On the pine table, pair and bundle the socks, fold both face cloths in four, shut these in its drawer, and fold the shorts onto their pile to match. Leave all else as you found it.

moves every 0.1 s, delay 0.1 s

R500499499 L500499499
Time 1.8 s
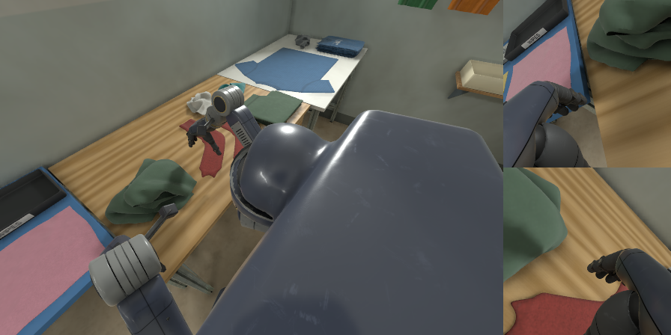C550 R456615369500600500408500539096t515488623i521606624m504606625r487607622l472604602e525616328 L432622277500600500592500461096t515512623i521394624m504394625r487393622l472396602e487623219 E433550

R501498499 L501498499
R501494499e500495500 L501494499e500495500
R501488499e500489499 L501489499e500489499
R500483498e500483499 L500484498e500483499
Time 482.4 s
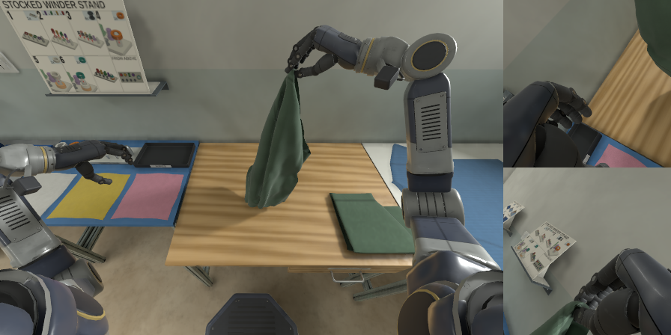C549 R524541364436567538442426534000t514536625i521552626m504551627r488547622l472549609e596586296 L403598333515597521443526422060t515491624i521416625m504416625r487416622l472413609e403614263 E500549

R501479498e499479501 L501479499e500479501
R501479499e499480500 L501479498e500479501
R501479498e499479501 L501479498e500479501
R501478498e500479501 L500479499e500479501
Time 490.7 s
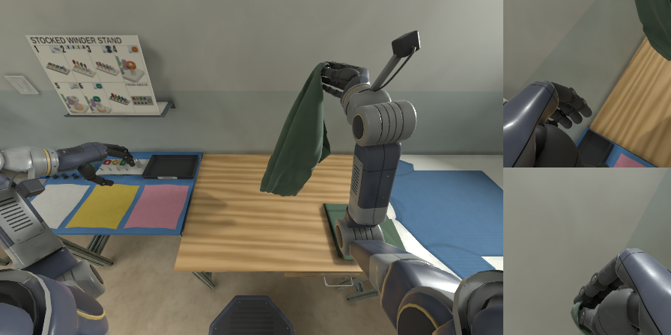C549 R547542370443500582582514556000t511538624i521551626m504553628r488547622l472549609e567613292 L403600333515596521443526422060t515491624i521416625m504416625r487416622l472413609e403615262 E500549

R507499500497504516500
R506499500497503516500
R506499500497504516500t509536482
R507499500497504515500e496496505
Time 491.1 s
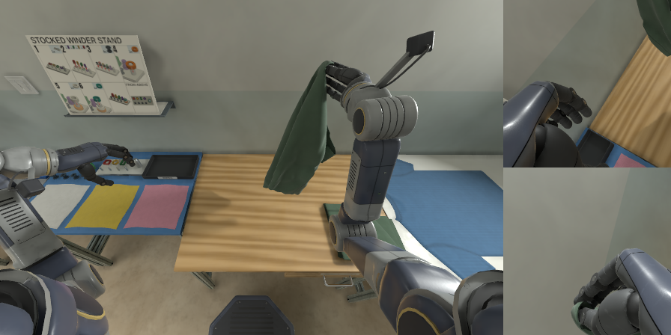C549 R549542371449491586578536551000t510538624i521551626m504554628r488547622l472549609e563612294 L403600333515596521443526422060t515491624i521416625m504416625r487416622l472413609e404615262 E500549

R506499500497504515500
R507499500497504516500
R506498500498503515500
R505498500498503514500
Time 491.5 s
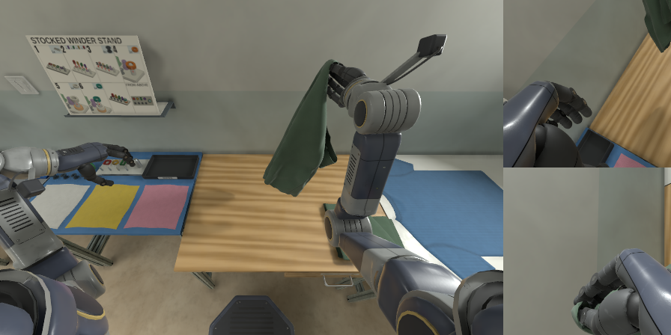C549 R552542372458484589570556544000t510538624i521550626m504554629r487547622l472549609e560610296 L403600333515596521443526422060t515491624i521416625m504416625r487416622l472413609e404615262 E500549

R504499500498503511500
R504499499498502507500
R503499498499501504500
hold
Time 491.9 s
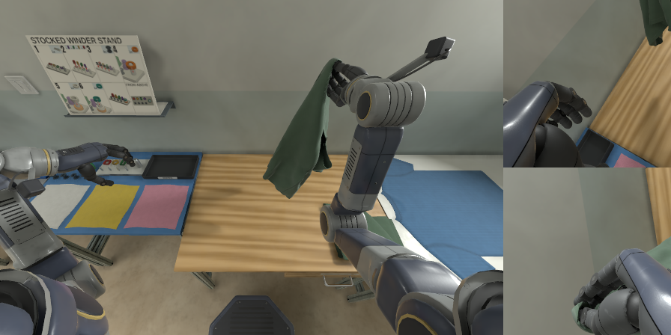C549 R554541373464480591561569539000t509539624i521550626m504554629r487547622l472549609e558608298 L403600333515596521443526422060t515491624i521416625m504416625r487416622l472413609e404615262 E500549

hold
hold
hold
hold
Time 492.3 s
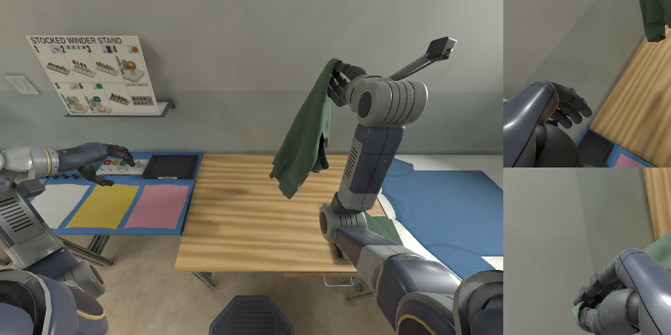C549 R554541373465480591561570539000t509539624i521550625m504554629r487547622l472549609e557608298 L403600333515596521443526422060t515491624i521416625m504416625r487416622l472413609e404615262 E500549

hold
R502498498
hold
hold
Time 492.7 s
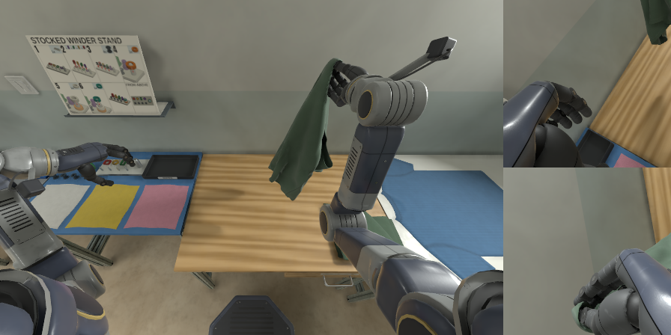C549 R554541373465480591561569539000t509539624i521550625m504554629r487547622l472549609e557608298 L403600333515596521443526422060t515491624i521416625m504416625r487416622l472413609e404615262 E500549

hold
hold
hold
hold
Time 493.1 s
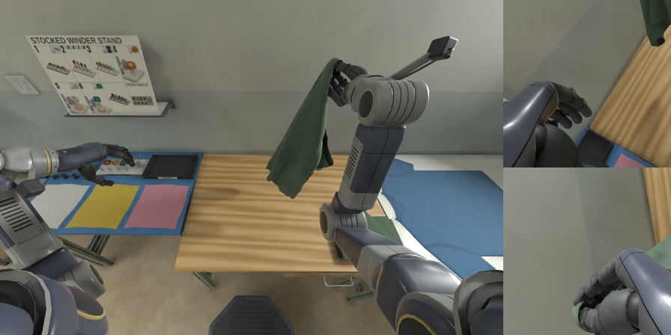C549 R554541373465480591561569539000t509539624i521550625m504554629r487547622l472549609e558608298 L403600333515596521443526422060t515491624i521416625m504416625r487416622l472413609e404615262 E500549

hold
hold
hold
hold
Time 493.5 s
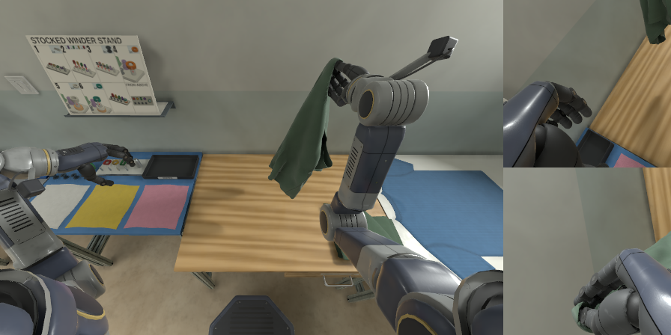C549 R554541373465480591561569539000t509539624i521550625m504554629r487547622l472549609e558608298 L403600333515596521443526422060t515491624i521416625m504416625r487416622l472413609e404615262 E500549

hold
hold
hold
hold
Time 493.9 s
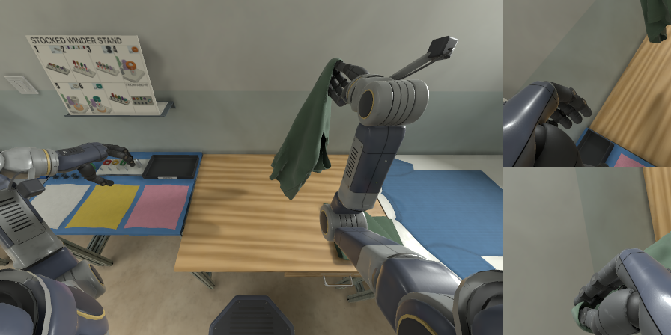C549 R554541373465480591561569539000t509539624i521550625m504554629r487547622l472549609e558608298 L403600333515596521443526422060t515491624i521416625m504416625r487416622l472413609e404615262 E500549

hold
hold
hold
hold
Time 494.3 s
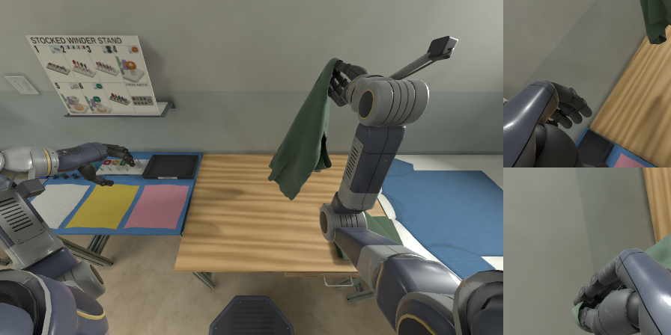C549 R554541373465480591561569539000t509539624i521550625m504554629r487547622l472549609e558608298 L403600333515596521443526422060t515491624i521416625m504416625r487416622l472413609e404615262 E500549

hold
hold
hold
hold
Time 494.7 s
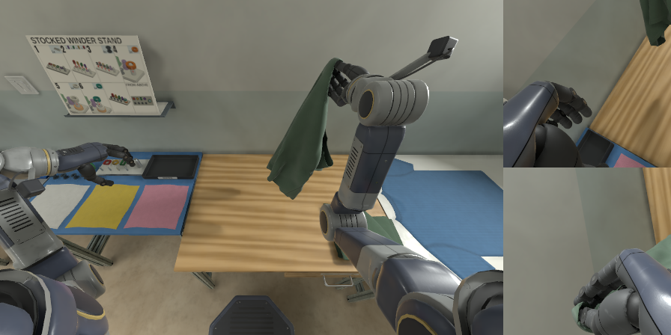C549 R554541373465480591561569539000t509539624i521550625m504554629r487547622l472549609e558608298 L403600333515596521443526422060t515491624i521416625m504416625r487416622l472413609e404615262 E500549

hold
hold
hold
hold
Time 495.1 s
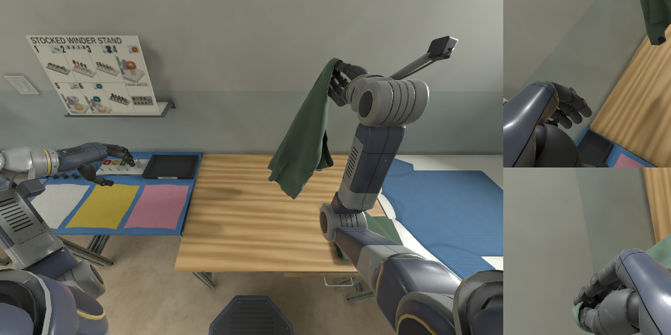C549 R554541373465480591561569539000t509539624i521550625m504554629r487547622l472549609e558608298 L403600333515596521443526422060t515491624i521416625m504416625r487416622l472413609e404615262 E500549

hold
hold
hold
hold
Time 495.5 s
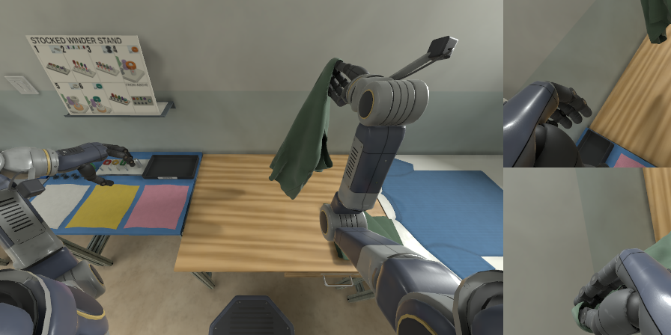C549 R554541373465480591561569539000t509539624i521550625m504554629r487547622l472549609e558608298 L403600333515596521443526422060t515491624i521416625m504416625r487416622l472413609e404615262 E500549

hold
hold
hold
hold
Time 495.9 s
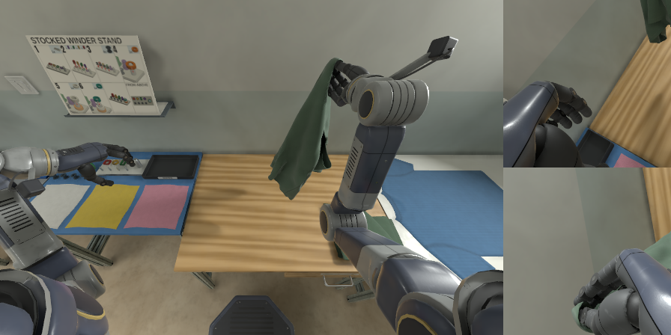C549 R554541373465480591561569539000t509539624i521550625m504554629r487547622l472549609e558608298 L403600333515596521443526422060t515491624i521416625m504416625r487416622l472413609e404615262 E500549

hold
hold
hold
hold
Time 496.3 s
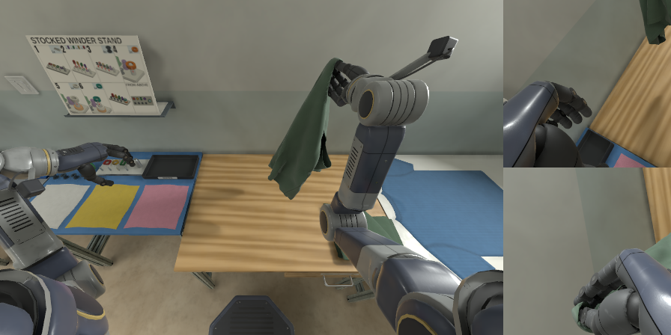C549 R554541373465480591561569539000t509539624i521550625m504554629r487547622l472549609e558608298 L403600333515596521443526422060t515491624i521416625m504416625r487416622l472413609e404615262 E500549

hold
hold
hold
hold
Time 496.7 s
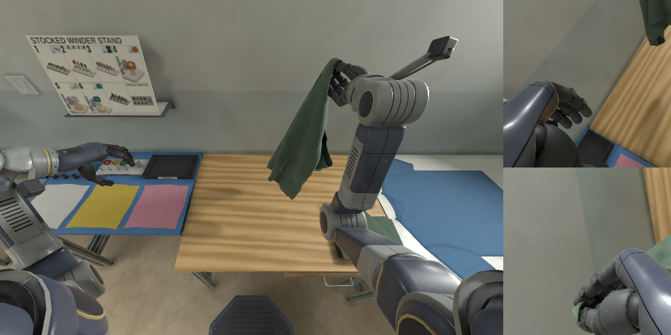C549 R554541373465480591561569539000t509539624i521550625m504554629r487547622l472549609e558608298 L403600333515596521443526422060t515491624i521416625m504416625r487416622l472413609e404615262 E500549

hold
hold
hold
hold
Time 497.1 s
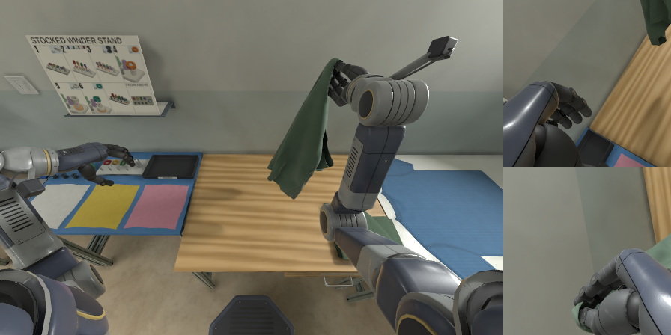C549 R554541373465480591561569539000t509539624i521550625m504554629r487547622l472549609e558608298 L403600333515596521443526422060t515491624i521416625m504416625r487416622l472413609e404615262 E500549

hold
hold
hold
hold
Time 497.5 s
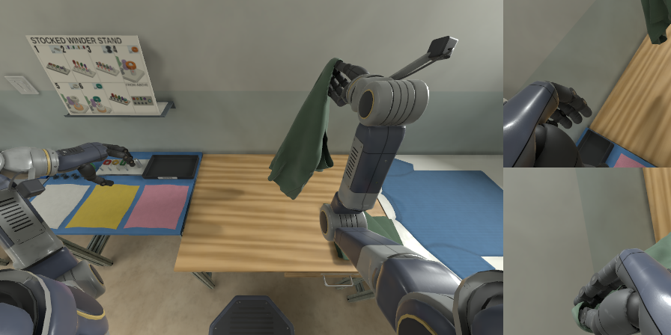C549 R554541373465480591561569539000t509539624i521550625m504554629r487547622l472549609e558608298 L403600333515596521443526422060t515491624i521416625m504416625r487416622l472413609e404615262 E500549

hold
hold
hold
hold
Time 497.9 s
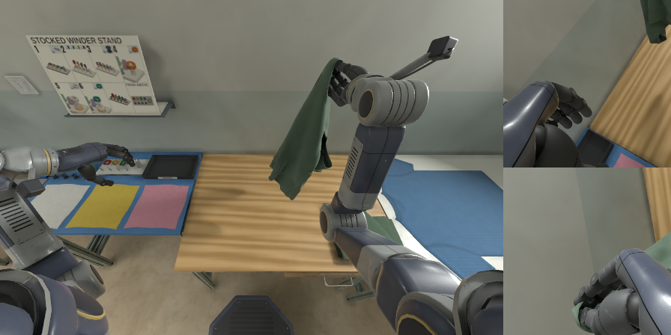C549 R554541373465480591561569539000t509539624i521550625m504554629r487547622l472549609e558608298 L403600333515596521443526422060t515491624i521416625m504416625r487416622l472413609e404615262 E500549

hold
hold
hold
hold
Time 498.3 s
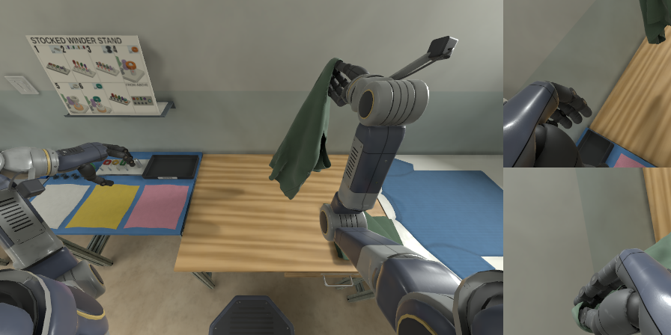C549 R554541373465480591561569539000t509539624i521550625m504554629r487547622l472549609e558608298 L403600333515596521443526422060t515491624i521416625m504416625r487416622l472413609e404615262 E500549

hold
hold
hold
hold
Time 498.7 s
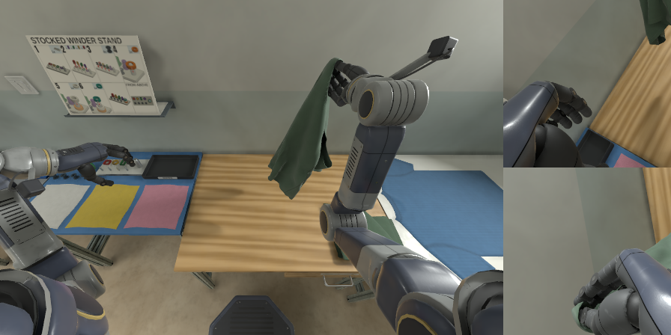C549 R554541373465480591561569539000t509539624i521550625m504554629r487547622l472549609e558608298 L403600333515596521443526422060t515491624i521416625m504416625r487416622l472413609e404615262 E500549

hold
hold
hold
hold
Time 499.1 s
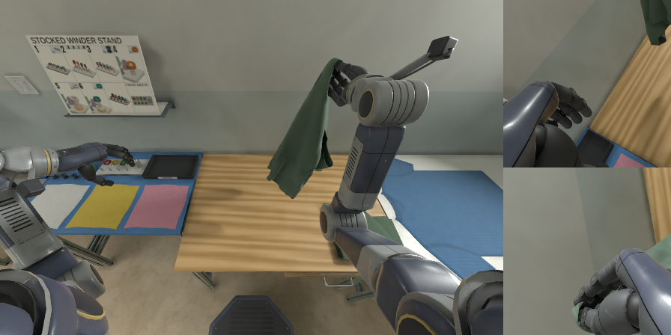C549 R554541373465480591561569539000t509539624i521550625m504554629r487547622l472549609e558608298 L403600333515596521443526422060t515491624i521416625m504416625r487416622l472413609e404615262 E500549

hold
hold
hold
hold
hold
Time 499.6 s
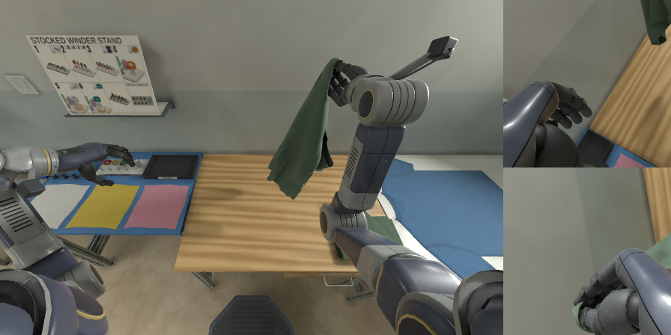C549 R554541373465480591561569539000t509539624i521550625m504554629r487547622l472549609e558608298 L403600333515596521443526422060t515491624i521416625m504416625r487416622l472413609e404615262 E500549

hold
hold
hold
hold
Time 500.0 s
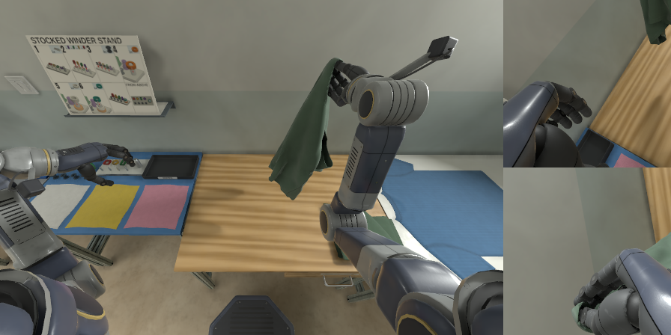C549 R554541373465480591561569539000t509539624i521550625m504554629r487547622l472549609e558608298 L403600333515596521443526422060t515491624i521416625m504416625r487416622l472413609e404615262 E500549

hold
hold
hold
hold
hold
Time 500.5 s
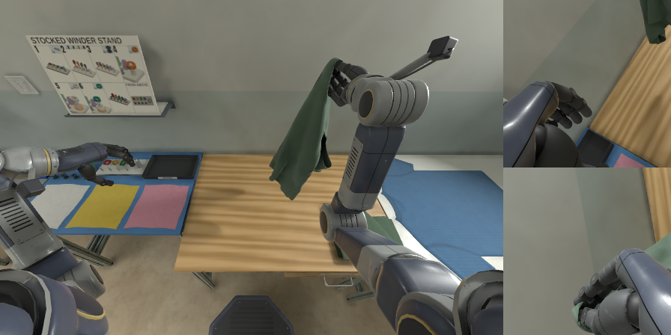C549 R554541373465480591561569539000t509539624i521550625m504554629r487547622l472549609e558608298 L403600333515596521443526422060t515491624i521416625m504416625r487416622l472413609e404615262 E500549

hold
hold
hold
hold
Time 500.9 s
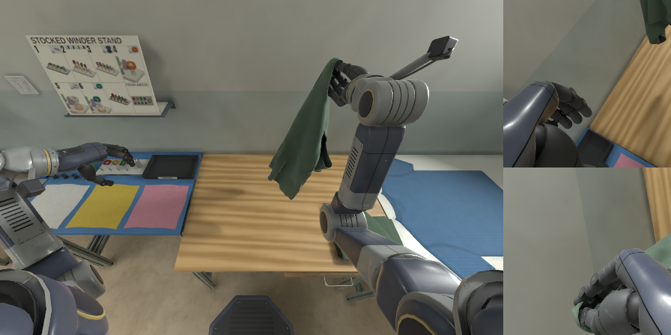C549 R554541373465480591561569539000t509539624i521550625m504554629r487547622l472549609e558608298 L403600333515596521443526422060t515491624i521416625m504416625r487416622l472413609e404615262 E500549

hold
hold
hold
hold
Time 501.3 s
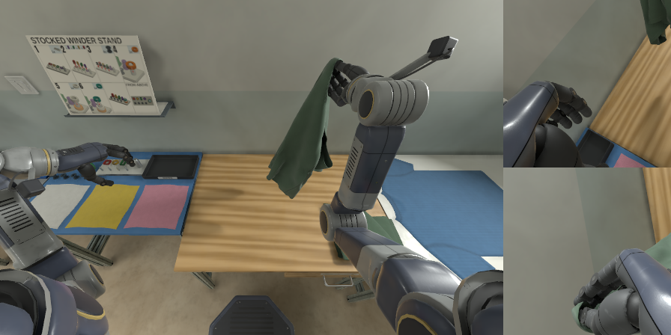C549 R554541373465480591561569539000t509539624i521550625m504554629r487547622l472549609e558608298 L403600333515596521443526422060t515491624i521416625m504416625r487416622l472413609e404615262 E500549

hold
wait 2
Re493501500
Re478501500
Re468500500
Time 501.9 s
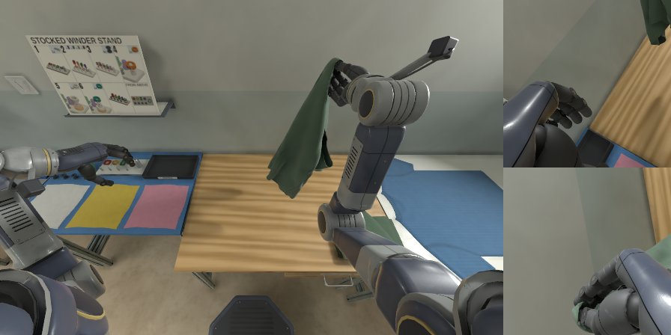C549 R555541373465480591561569539000t509539624i521550625m504554629r487547622l472549609e556608298 L403600333515597521443526422060t515491624i521416625m504416625r487416622l472413609e403615262 E500549

Re465498500
Re464496499
Re464494498
Re465492497
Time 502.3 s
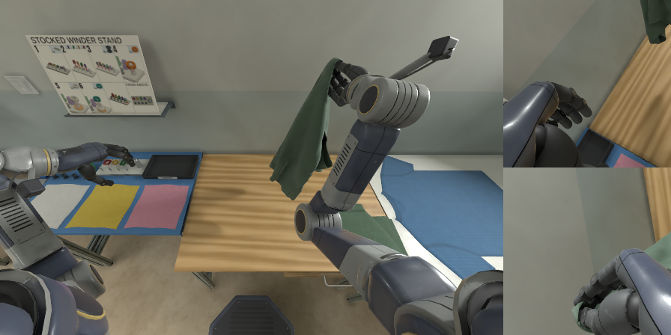C549 R555541373465480591561569539000t509539624i521550625m504554629r487547622l472549609e542607298 L403600333515597521443526422060t515491624i521416625m504416625r487416622l472413609e404615262 E500549

Re465490496
Re464487496
Re464485495
Re465482494
